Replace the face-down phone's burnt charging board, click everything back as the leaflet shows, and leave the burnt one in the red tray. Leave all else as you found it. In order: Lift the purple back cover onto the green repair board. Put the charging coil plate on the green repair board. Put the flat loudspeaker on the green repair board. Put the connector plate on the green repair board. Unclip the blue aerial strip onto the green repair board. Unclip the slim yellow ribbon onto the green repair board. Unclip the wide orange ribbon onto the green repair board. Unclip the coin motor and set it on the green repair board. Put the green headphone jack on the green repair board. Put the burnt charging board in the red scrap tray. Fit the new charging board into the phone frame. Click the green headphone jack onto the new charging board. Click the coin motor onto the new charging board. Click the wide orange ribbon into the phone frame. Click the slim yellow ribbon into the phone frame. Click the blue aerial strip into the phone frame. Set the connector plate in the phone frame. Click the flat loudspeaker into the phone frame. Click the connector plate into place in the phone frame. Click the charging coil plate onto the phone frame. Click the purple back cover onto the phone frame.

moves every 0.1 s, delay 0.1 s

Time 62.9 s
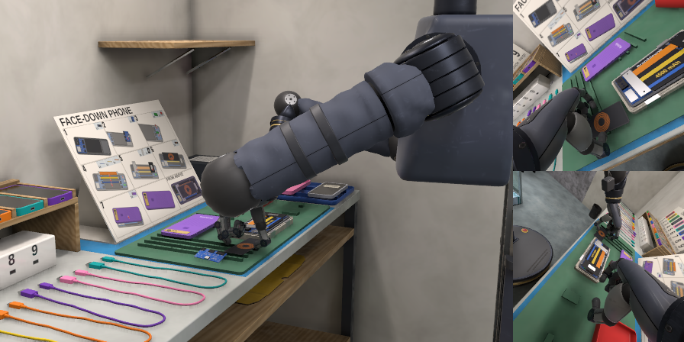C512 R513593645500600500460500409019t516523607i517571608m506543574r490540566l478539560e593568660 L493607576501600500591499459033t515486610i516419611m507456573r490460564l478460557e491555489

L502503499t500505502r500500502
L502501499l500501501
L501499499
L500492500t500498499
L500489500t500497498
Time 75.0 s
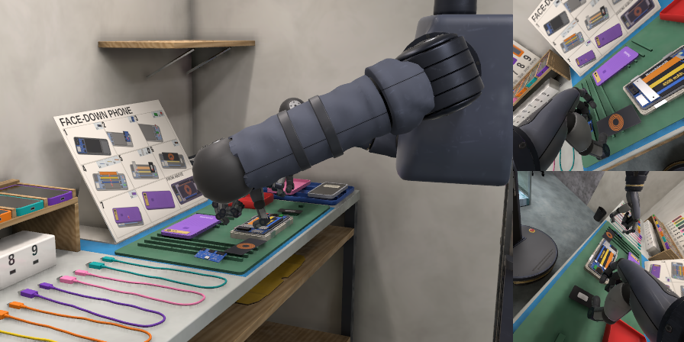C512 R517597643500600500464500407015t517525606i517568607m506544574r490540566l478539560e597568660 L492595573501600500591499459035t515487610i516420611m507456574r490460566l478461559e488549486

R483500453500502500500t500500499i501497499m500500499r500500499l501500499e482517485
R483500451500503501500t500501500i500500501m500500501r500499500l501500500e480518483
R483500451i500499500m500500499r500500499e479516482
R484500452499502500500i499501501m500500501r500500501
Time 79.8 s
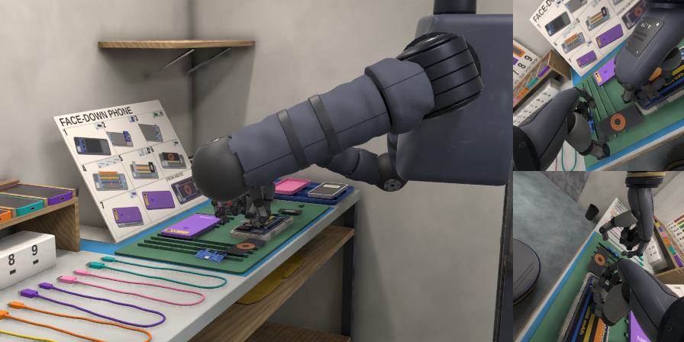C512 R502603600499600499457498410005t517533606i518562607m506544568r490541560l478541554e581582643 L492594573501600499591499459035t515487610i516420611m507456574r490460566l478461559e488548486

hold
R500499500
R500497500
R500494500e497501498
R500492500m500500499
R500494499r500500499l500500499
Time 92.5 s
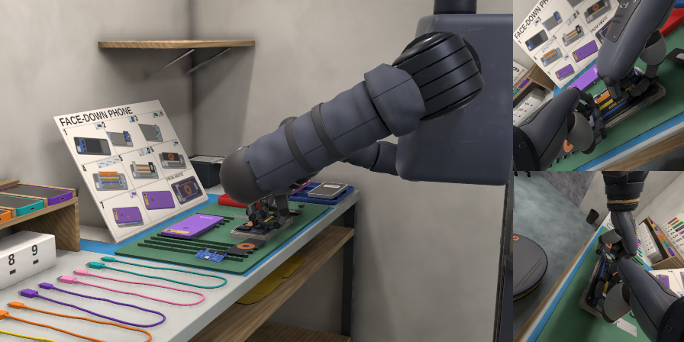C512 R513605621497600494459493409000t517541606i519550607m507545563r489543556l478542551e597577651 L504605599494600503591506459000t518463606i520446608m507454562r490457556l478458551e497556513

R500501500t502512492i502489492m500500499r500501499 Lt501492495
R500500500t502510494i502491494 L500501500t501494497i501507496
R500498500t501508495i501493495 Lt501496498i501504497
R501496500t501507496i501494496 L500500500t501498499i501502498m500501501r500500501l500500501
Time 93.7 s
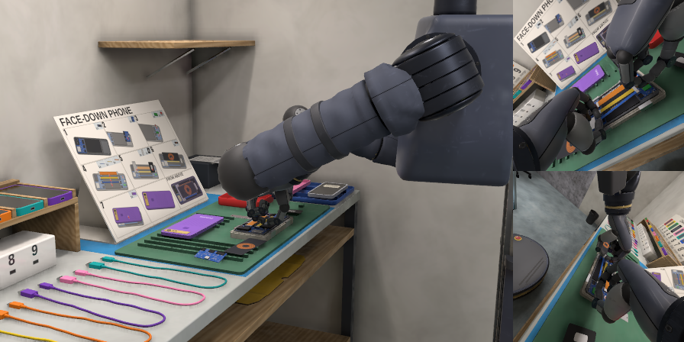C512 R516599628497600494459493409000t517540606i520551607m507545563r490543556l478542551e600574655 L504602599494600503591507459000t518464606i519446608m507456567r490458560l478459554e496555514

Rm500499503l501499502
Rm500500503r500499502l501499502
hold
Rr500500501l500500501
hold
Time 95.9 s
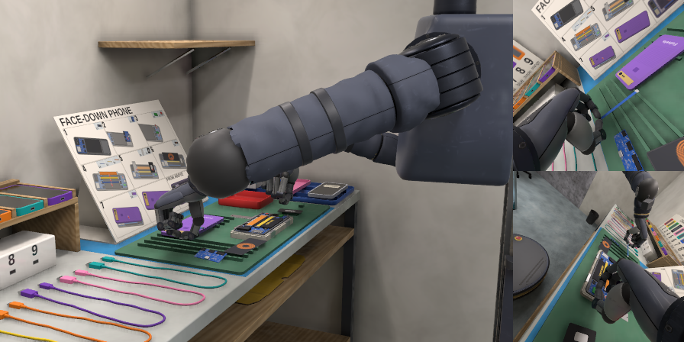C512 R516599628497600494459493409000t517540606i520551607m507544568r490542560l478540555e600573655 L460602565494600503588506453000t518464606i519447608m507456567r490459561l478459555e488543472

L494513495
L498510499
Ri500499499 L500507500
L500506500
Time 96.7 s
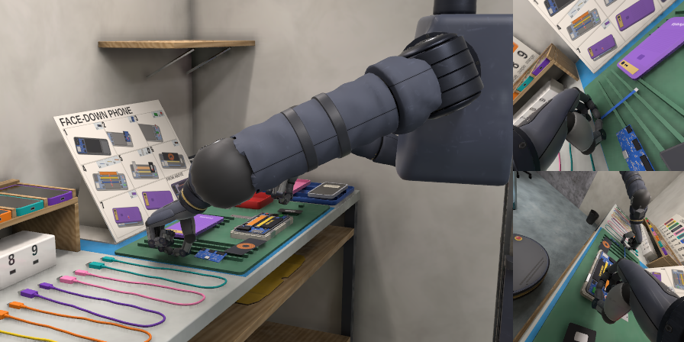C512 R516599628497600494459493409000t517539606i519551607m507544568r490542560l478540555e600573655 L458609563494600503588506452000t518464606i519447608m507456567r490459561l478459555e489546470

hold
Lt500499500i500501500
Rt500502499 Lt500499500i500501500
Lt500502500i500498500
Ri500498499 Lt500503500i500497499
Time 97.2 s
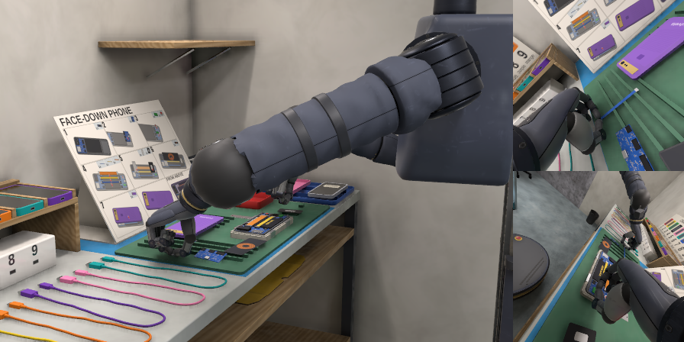C512 R516599628497600494459493409000t517540606i519551607m507544568r490542560l478540555e600573655 L458608563494600503588506452000t518464606i519447608m507456567r490459561l478459555e489546470

Lt500505501i499493500m500500501
Lt500502500i499494500m500500502r500500502l500501502
Lm500499503l501502503
Lt500499500m499499503r500500502
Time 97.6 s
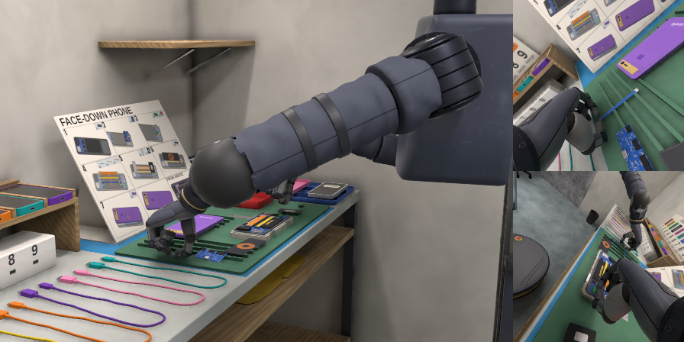C512 R516599628497600494459493409000t517540606i519551607m507544568r490542560l478540555e600573655 L458608563494600503588506452005t518468607i518441608m507456568r490459561l478460555e489546470

Lm500500502r500500502l501501502
L500499500m500500502r500500502l500500502
L500498500m500500502r500500502
L500496500m500500502
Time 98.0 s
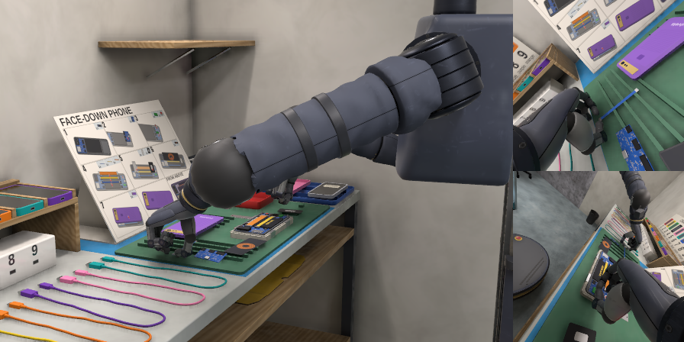C512 R516599628497600494459493409000t517540606i519551607m507544568r490542560l478540555e600573655 L458608563494600503588506452005t517467606i518439608m507456572r490459565l478461559e489546470

L500494500r500501501
L500490500m500500502
L500490500
hold
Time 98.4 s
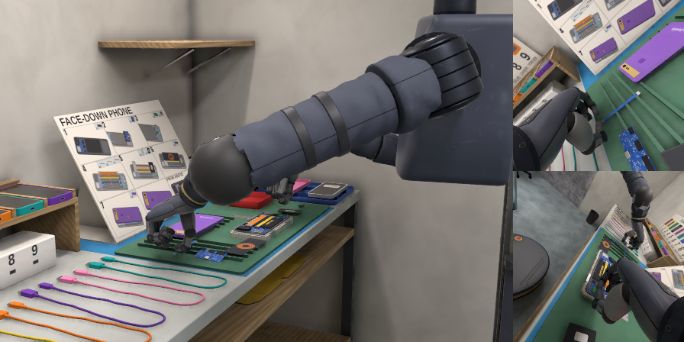C512 R516599628497600494459493409000t517540606i519551607m507544568r490542560l478540555e600573655 L458605563494600503588506452005t517467606i518439608m507456574r490460566l478461559e489545470

hold
hold
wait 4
R485503491 L500493500
R473506483 L501486500e497491499
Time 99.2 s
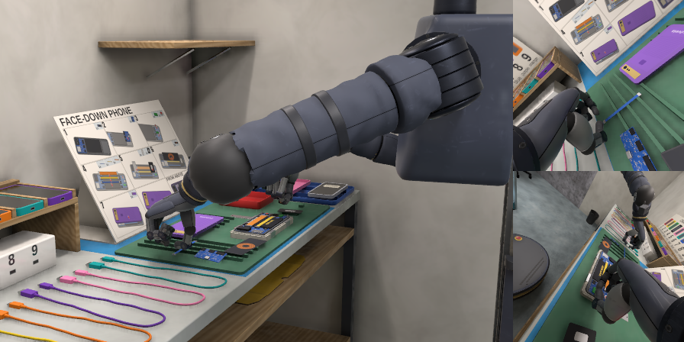C512 R516599628497600494459493409000t517540606i519551607m507544568r490542560l478540555e600573655 L458604563494600503588506452005t517467606i518439608m507456574r490460566l478461559e489545469

R478507486 L505486505e496492503
R492507495 L512491511e497498509
R500504500 L524495521500499500500e497504520
L532497530500498501500e498508529
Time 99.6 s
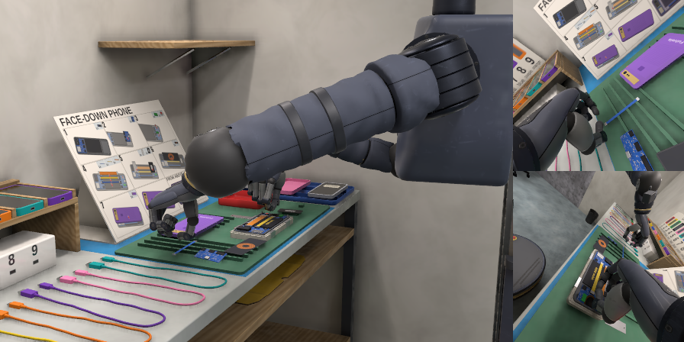C512 R508602623497600494459493409000t517540606i519551607m507544568r490542560l478540555e592576652 L461599566494600503588506453005t517467606i518439608m507456574r490460566l478461559e487543473

L536500533500498501500e499511535
L535501533500498500500e501511538
L536501532500498500500e503511539
L536499533500498500500e505509541
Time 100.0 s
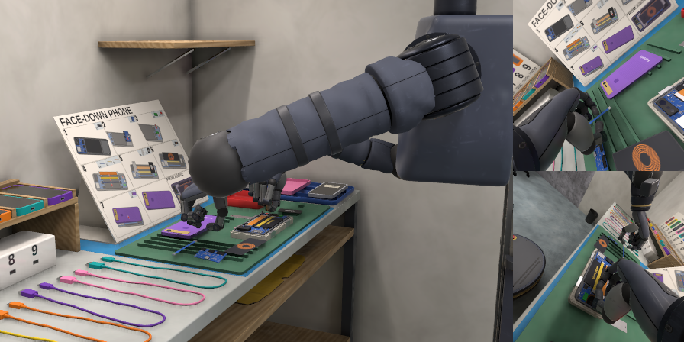C512 R509602623497600494459493409000t517540606i519551607m507544568r490542560l478540555e592576652 L476599580494600503589507455005t517467606i518439608m507456574r490460566l478461559e488548489

L536500533500498500500e508509542
L535500533500498500500e510509542
L534502530500498500500e512509539
R500500499 L530503527e513508535
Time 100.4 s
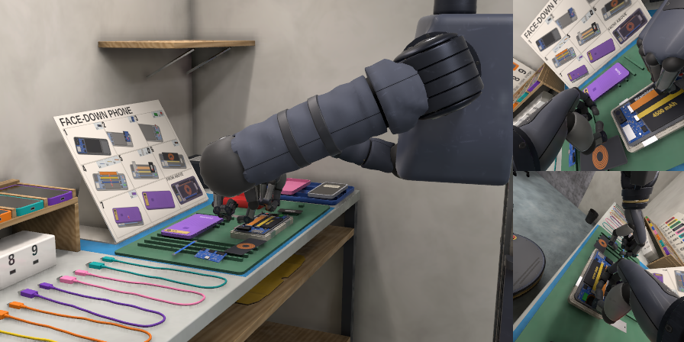C512 R509602623497600494459493409000t517540606i519551607m507544568r490542560l478540555e592576652 L490599592494600503590507458005t517467606i518439608m507456574r490460566l478461559e490551502

L521503520500499501500e511506525
L514504512e508505515
L506505505e504503506
L501504501e501501501
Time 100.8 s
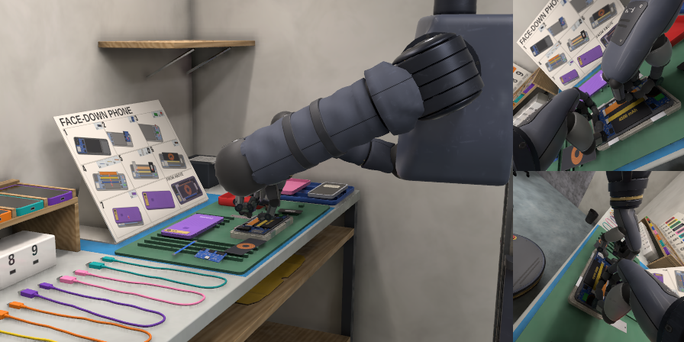C512 R509602623497600494459493409000t517540606i519551607m507544568r490542560l478540555e592576652 L499601601493600503591508459005t517467606i518439608m507456574r490460566l478461559e495553514

hold
R500500500
hold
hold
hold
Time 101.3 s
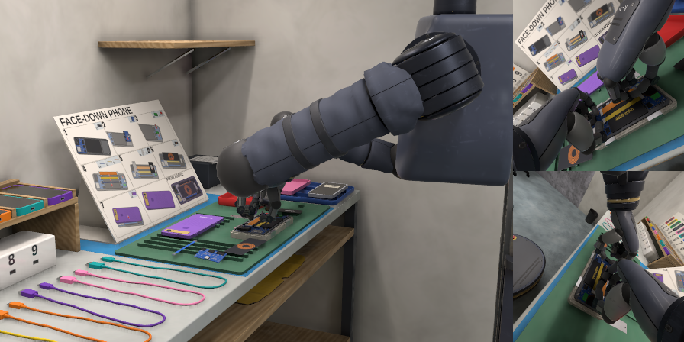C512 R509602623497600494459493409000t517540606i519551607m507544568r490542560l478540555e592576652 L500602601493600503591508459005t517467606i518439608m507456574r490460566l478461559e495554514

R500504500 L501505499
R500507500 L501509499
R500508500 L501509499
R500506500 L500507500
R500504499 L500505500
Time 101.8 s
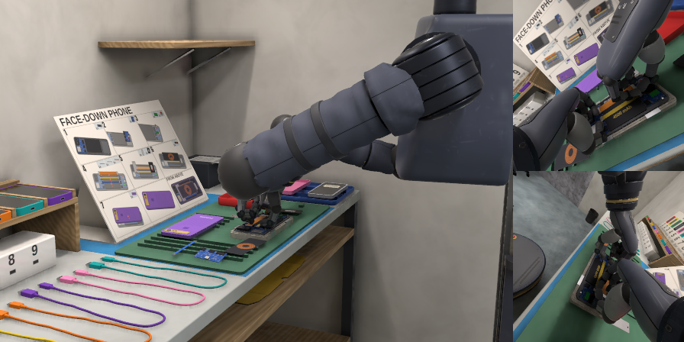C512 R509604623497600494459493409000t517540606i519551607m507544568r490542560l478540555e593576652 L500604601493600503591508459005t517467606i518439608m507456574r490460566l478461559e496555514

R500502499 L500503500
R500501500
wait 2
Lt500496500i500504500
L500502500
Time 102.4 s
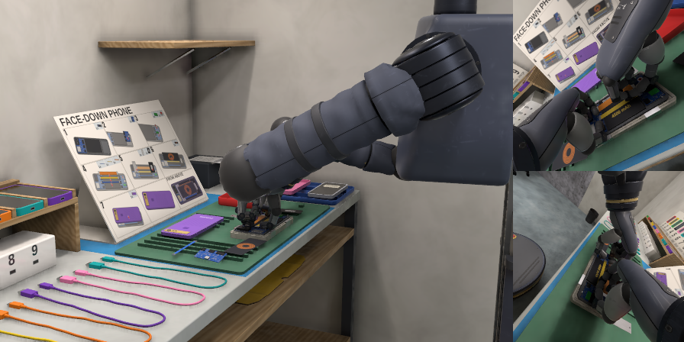C512 R509605623497600494459493409000t517540605i519551607m507544568r490542560l478540555e593577651 L500605601493600503591508459004t517467606i518439607m507456574r490460566l478461559e496556514

R500500500 Li500504500
Lt500498500i500504500
Lt500503500i500504501
Li500504501
Lt501497498i501503498m500500499
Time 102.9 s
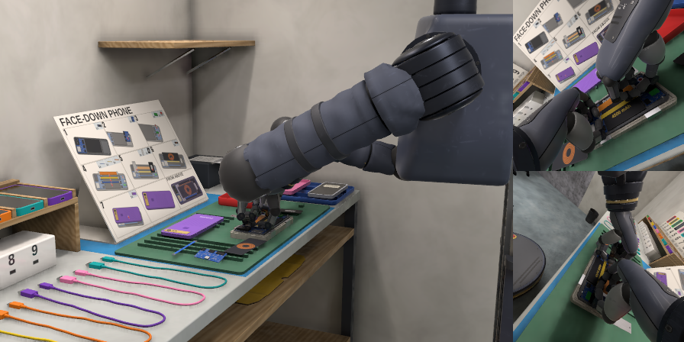C512 R509605623497600494459493409000t517540605i519551607m507544568r490542560l478540555e593577651 L500605601492600503591508459000t517464606i518443608m507456574r490460566l478461559e496556514

L502503499500500499500t502486493i503511493m500500497r500499498l501499498
Lt503479487i504518486r500500497
Ri501499500 Lt503478486i504520485m500500497r500500497l501499497
Li504521485m500500497r500500497
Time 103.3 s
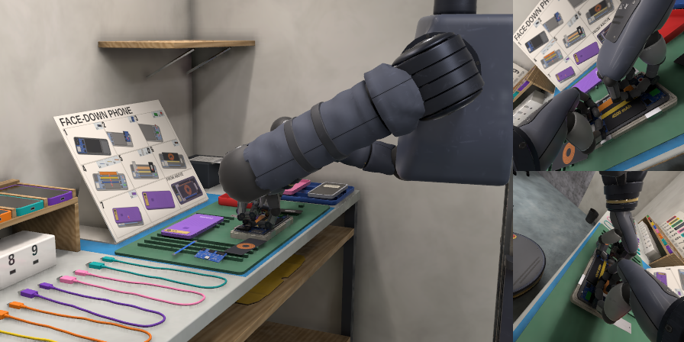C512 R509605623497600494459493409000t517540605i519551607m507544568r490542560l478540555e593577651 L500605601493600504591508459000t518463606i519443608m507456572r490460564l479460557e496556514

Lm500500497r500500497l500500498
Lm500500497r500500497l500500498
L501502500i505521484m500500497r500500497l500500498
L501501500
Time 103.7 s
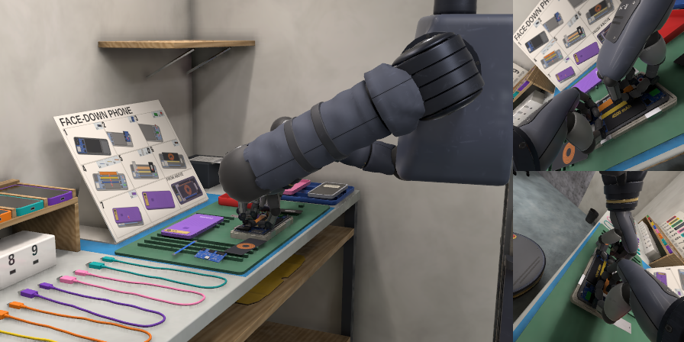C512 R509605623497600494459493409000t517540605i520551607m507544568r490542560l478540555e593577651 L500605601493600504591508459000t518463606i519443608m507456567r490460560l479460554e496556514

L501499500m500500497r500499497l500499498
L501498500
L501496500t503479485m500500497l500499498
L501495500
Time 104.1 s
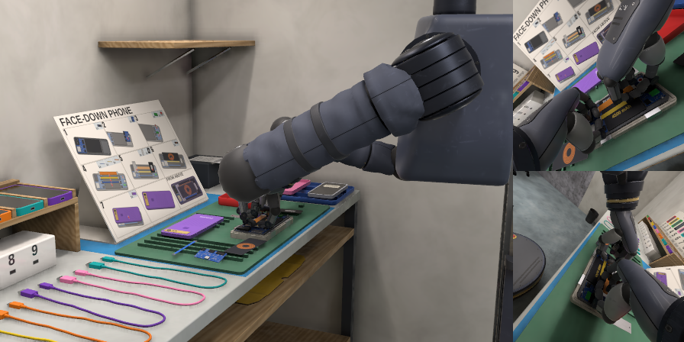C512 R509605623497600494459493409000t517540605i520551607m507544568r490542560l478540555e593577651 L500605601493600503591507459000t517463607i518443608m507456564r490459557l478459552e496556514

L501495500m500499498r500499499l500499499
L500497500t502482488i504518487l500499499
L500497500t502486491i503515490m500499498r500499498l500499498
L500497500t501490494i502511493r499499499
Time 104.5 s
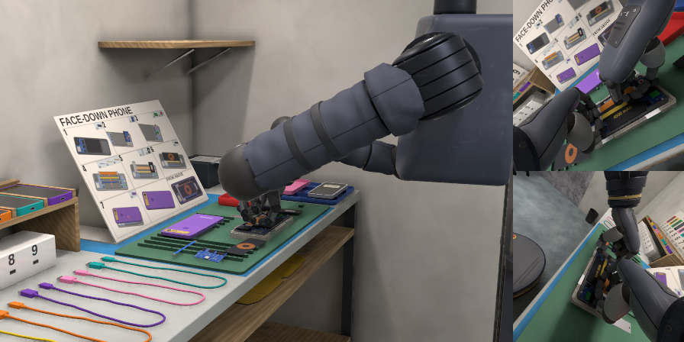C512 R509605623497600494459493409000t517540605i520551607m507544568r490542560l478540555e593577651 L500603601493600503591508459000t517463607i519443608m507455562r490458556l478458551e496555514

Lr499499499
L500502500m500500501l500500501
L500505500
L500506500
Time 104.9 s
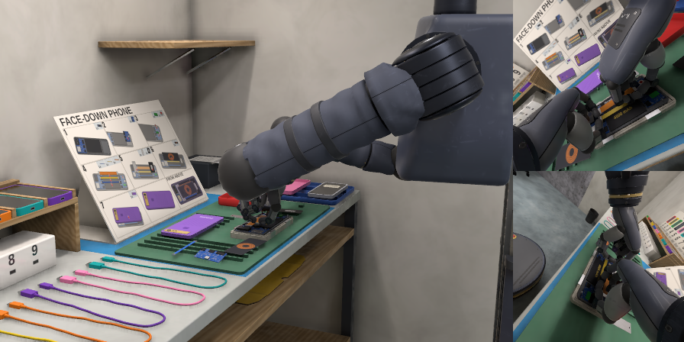C512 R509605623497600494459493409000t517540605i520551607m507544568r490542560l478540555e593577651 L500603601493600503591507459000t517463607i518444608m507455562r490457555l478458550e496555514

L500505500
hold
Rt501505498i500495498m500500501r500500501
Rt503514492i502488492 Lt502488492i503513492r500500501
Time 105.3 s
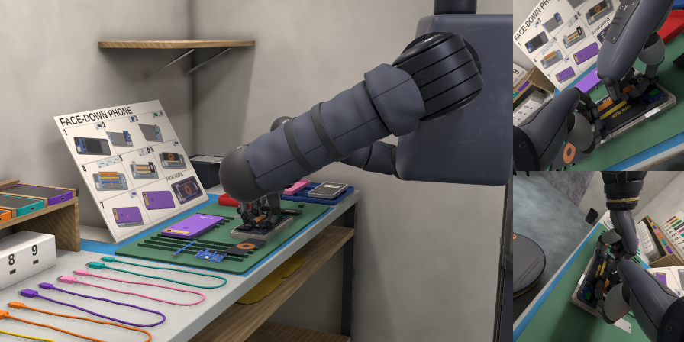C512 R509605623497600494459493409000t517540605i520551607m507544568r490542560l478540555e593577651 L500605601493600503591507459000t517463607i518443608m507455562r490457555l477458550e496556514

Rt504521485i504481485m500500499r500500499l501500499 Lt501490494i502511494
Rt504520486i504482486m500500497r500501497l501501498 Lt501491495i502509495
Rt503517490i503485490 Lt501494496i502507496r500499500
Rt502513493i502489493m500500497r500501497l500501498 Lt500495497i501505497
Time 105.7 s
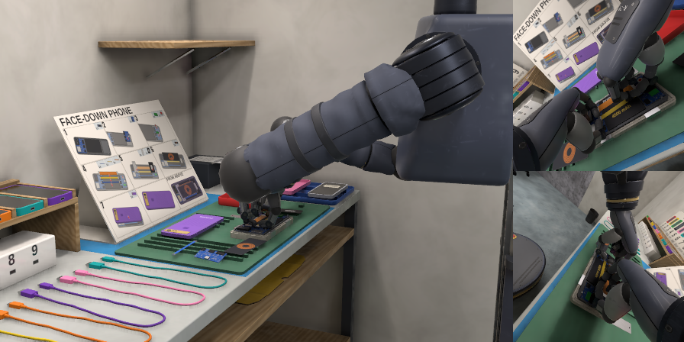C512 R509605623497600494459493409000t517541606i520550607m507544566r490542558l479541553e593577651 L500605601493600503591507459000t518463606i519444608m507455562r490457556l477458551e496556514

R500500501t502510495i502491495m500500497l500501498 Lt500496497
R500498500t502508496i501493496m500501498r500501498 Lt500496498i500504498
R500495500t502507497i501494497l500500499 Lt500497498m500500501l501501500
R500493501t502506497i501495497m500501499 Lt500498499i501502499m500501502r500501501l501501501
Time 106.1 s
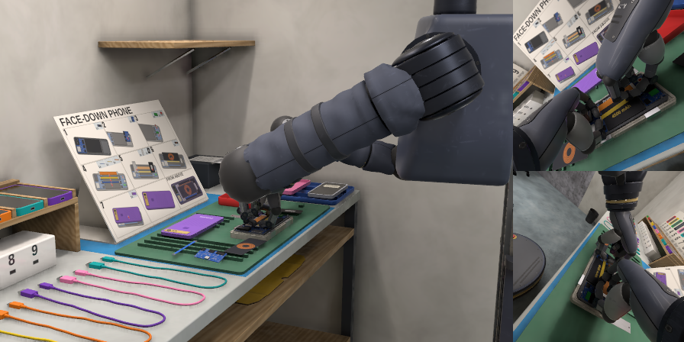C512 R509604623497600494459493409000t517541606i520550607m507545563r490543556l478542551e593577651 L500605601493600503591507459000t518464606i519444608m507455562r490457556l477458551e496556514

R502490505t501505497e500499502 L500498500m500501503r500501502l501501502
R505488510i500496497 L500497500i500502499m500501503r500501503l501501503
R507490515t501504498i500496498 L500495500i500503499m500500503r500501503
R508492517m500499501 L500493500e497493502
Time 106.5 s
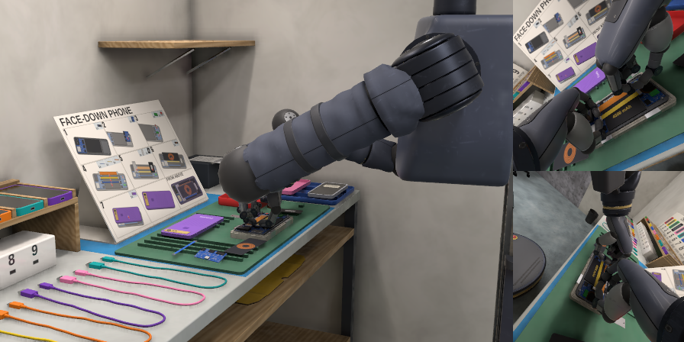C512 R511600627497600494459493409000t517540606i519551607m507545562r490543556l478542551e594575654 L500604601493600503591507459000t518464606i519444608m507456566r490458559l478459554e496556514

R505496512i501496498l500500501 L500492500e497493502
Rt501502499i501498499m500499502r500499502l501499502 L500492500
Rm500500503r500499503l501499503 L500494499
Ri500499499m500500503r500499503
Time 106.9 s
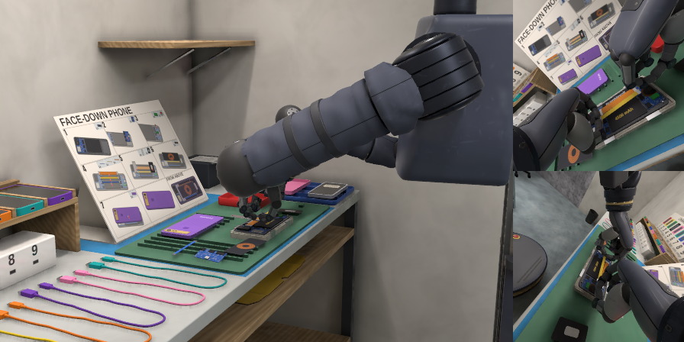C512 R512599630497600494459493409000t517540606i520551608m507544564r490543557l478541552e595574655 L500601601493600503591507459000t518464606i519444608m507456567r490458560l479459554e495554514

Rt501502499m500500503r500499502
Rt501501499l500500501
hold
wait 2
L500494500
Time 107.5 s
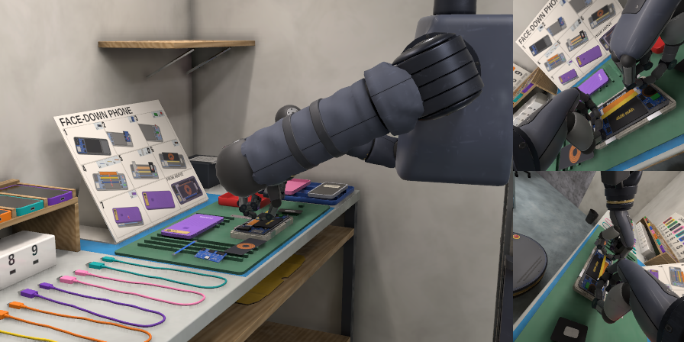C512 R512599630497600494459493409000t517540606i519551608m507544567r490542560l478541554e595574655 L500601601493600503591507459000t518464606i519444608m507456567r490458560l479459554e495553514

L499488499
L493488496
L485492490
Rr500500501 L472496481500501500500
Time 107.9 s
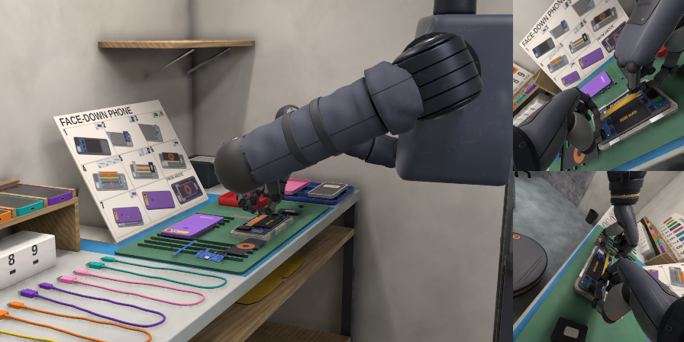C512 R512599630497600494459493409000t517540606i519551608m507544567r490542560l478541554e595574655 L499597601493600503591508459000t518464606i519444608m507456567r490458560l479459554e494552513

L461498474500502500500e486490464
L456499471e486488459
L456500470500502500500
L456500470
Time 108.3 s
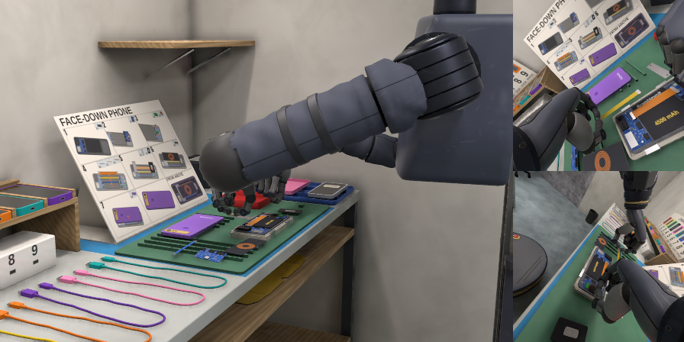C512 R512599630497600494459493409000t517540606i519551608m507544567r490542561l478541554e595574655 L484596591493600503590507458000t518464606i519444608m507456567r490458560l479459554e489548500

L456500471500502500500
L456503471e497491466
L457507471500501500500e498491469
L459511472500502500500
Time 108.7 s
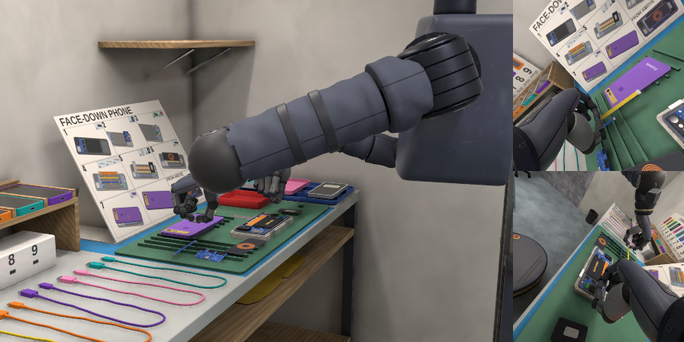C512 R512599630497600494459493409000t517540606i519551608m507544567r490542561l478541554e595574655 L463597577493600503589507455000t518464606i519444608m507456567r490458560l479459554e486544481

L463514475
L474516482
L484516489
L493513496
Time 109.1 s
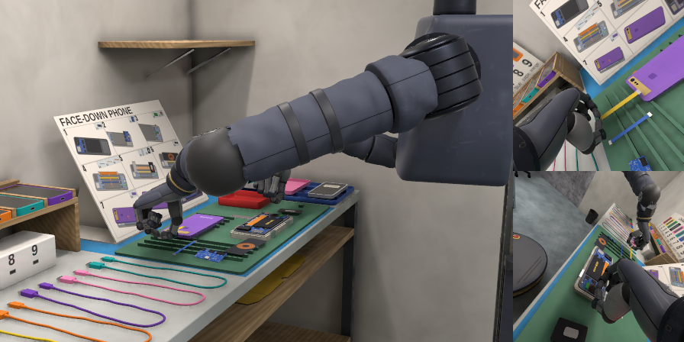C512 R512599630497600494459493409000t517540606i519551608m507544567r490542561l478541554e595574655 L450602568494600503588507454000t518464606i519444608m507456567r490458560l479459554e487544475

L498509499
L501507500
L500506500
L500504500
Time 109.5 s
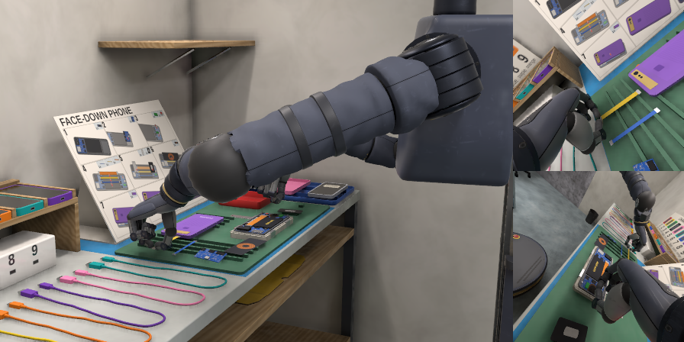C512 R512599630497600494459493409000t517540606i519551608m507544567r490542561l478541554e595574655 L448607567494600503588507454000t518464606i519444608m507456567r490458560l479459554e488546475

L500502500
hold
hold
hold
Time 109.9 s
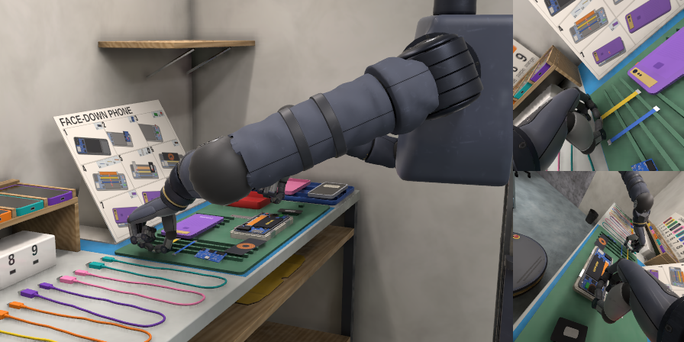C512 R512599630497600494459493409000t517540606i519551608m507544567r490542561l478541554e595574655 L448608567493600503588507454000t518464606i519444608m507456567r490458560l479459554e488547475

Lt500499499i500501499
Lt499500500i500501500
Lt500502500i500498500
Lt500503500i500497500
Lt500506501i499493500m500500501r500500501l500500501
Lt500503500m500501504r500500502l500501502
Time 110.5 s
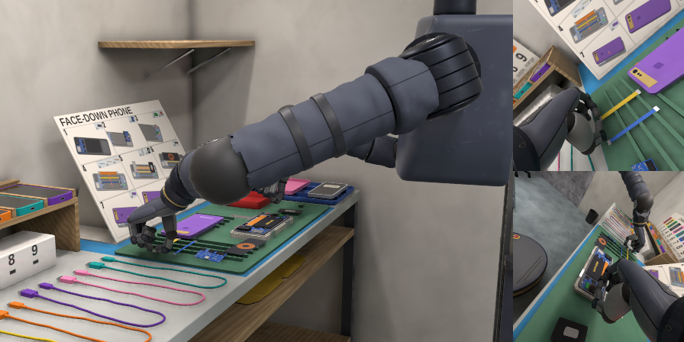C512 R512599630497600494459493409000t517540606i519551608m507544567r490542561l478541554e595574655 L448608567494600503588507454003t517466606i519442608m507456567r490458560l479459554e488547475

Lm500501505l500501504
Lm500500505r500500502l501501504
Li500500499r500500502
Lr500500502
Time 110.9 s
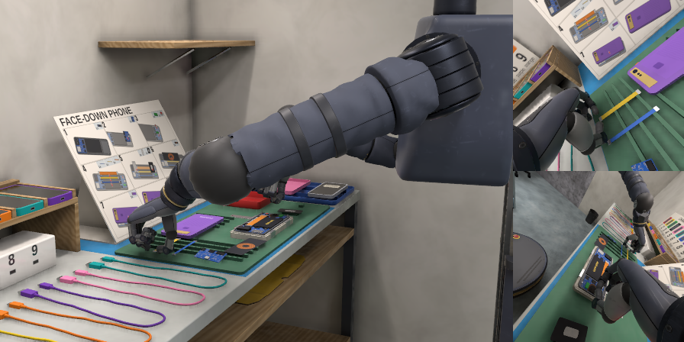C512 R512599630497600494459493409000t517540606i519551608m507544567r490542561l478541554e595574655 L448608567494600503588507454007t517469606i518437608m507456573r490458563l479461559e488547475

L500498500m500500501r500500502l500500501
L500497500
L500493500r500501501
L500490500500501500500r500501501
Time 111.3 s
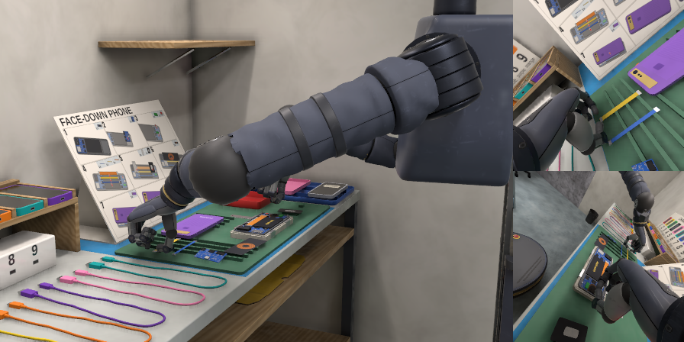C512 R512599630497600494459493409000t517540606i519551608m507544567r490542561l478541554e595574655 L448607567494600503588507454007t517469606i518437608m507456574r490459565l479461559e488546475

L500490500
hold
hold
Lr500500501
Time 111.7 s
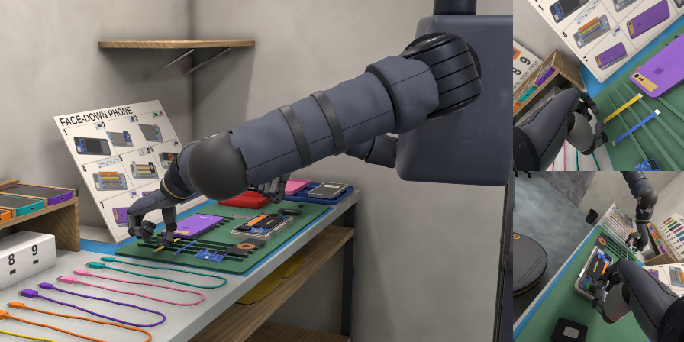C512 R512599630497600494459493409000t517540606i519551608m507544567r490542561l478541554e595574655 L448604567494600503588507453007t517469606i518437608m507456574r490460566l479461559e488545475

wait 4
R485503491 L500493500t500503500i500498500e498493499
R472506483 L501487500
R478507486 L506487504
R492507494 L513492510500499500500
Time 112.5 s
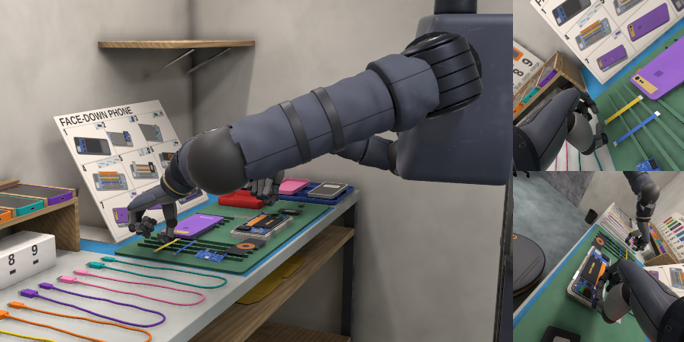C512 R506600627497600494459493409000t517540606i519551608m507544567r490542561l478541554e589575653 L449601567493600504588507453010t517471606i518436608m507456574r490459566l479461559e487543474

R500504500 L526495521
L537498529500498500500
L540500532e500507531
L539500531500498500500
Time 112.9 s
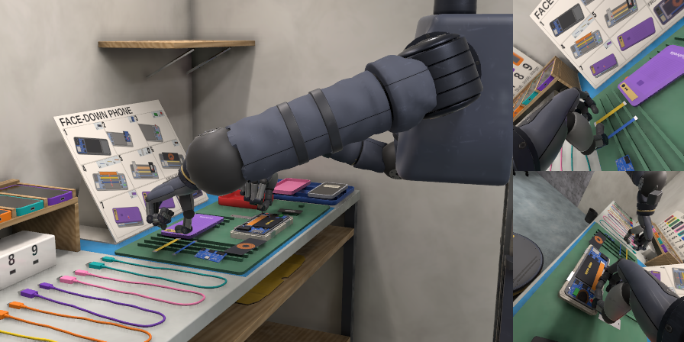C512 R504602625497600494459493409000t517540606i519551608m507544567r490542561l478541554e588576652 L461599577493600504589508455011t517471606i518435608m507456574r490459566l479461560e487545484

L539500531499498500500
L541500531
L541500532500499500500e507507538
L540500531500498499500e509506538
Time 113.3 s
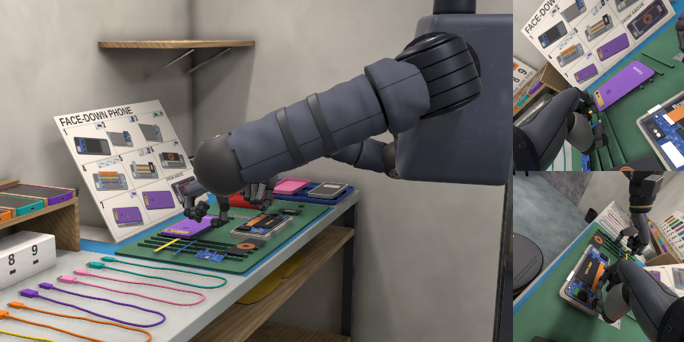C512 R504602625497600494459493409000t517540606i519551608m507544567r490542561l478541554e588576652 L475599588493600503590507457011t517471606i518435608m507456574r490459566l479461559e488548496

L536501529e511507537
L532503526500498500500e512507533
L524504518
L515504511
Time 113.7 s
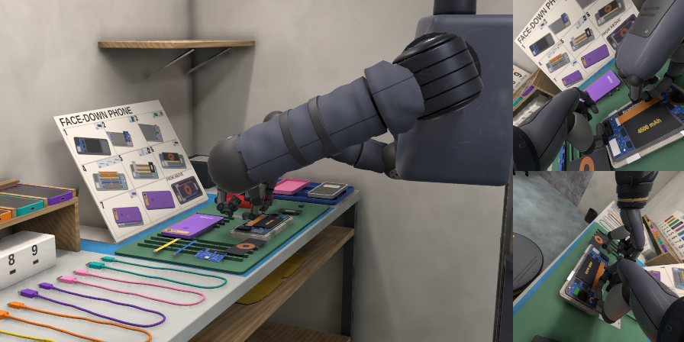C512 R504602625497600494459493409000t517540606i519551608m507544567r490542561l478541554e587576652 L492600602494600503591507459011t517471606i518435608m507456574r490459566l479461560e494552513

R500500499 L507504505
L502504501
hold
Rt500501499
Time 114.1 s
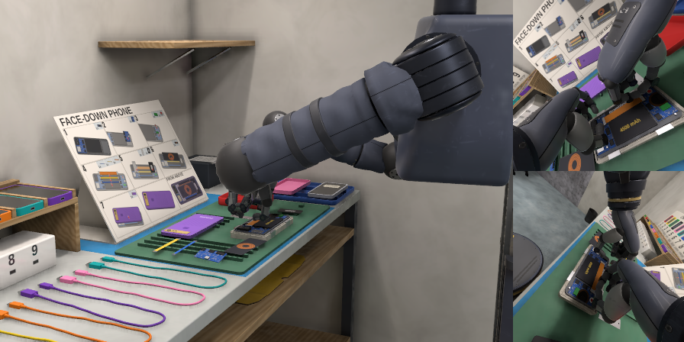C512 R504602625497600494459493409000t517540606i519551608m507544567r490542561l478541554e587576652 L495601604494600503591507459011t517471606i518435608m507456574r490459566l479461560e495553515

hold
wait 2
R500504500 L500505499
R500507500 L500509499
R500507500 L501509499
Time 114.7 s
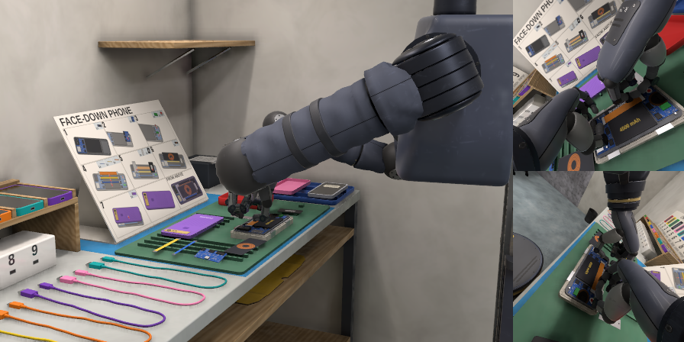C512 R504603625497600494459493409000t517539606i519551607m507544567r490542561l478541554e588576651 L495603603494600503591507459011t517471606i518435608m507456574r490459566l479461559e495554515

R500506500 L500507500
R500505500t501502499 L500505500
R500503500 L500503500
hold
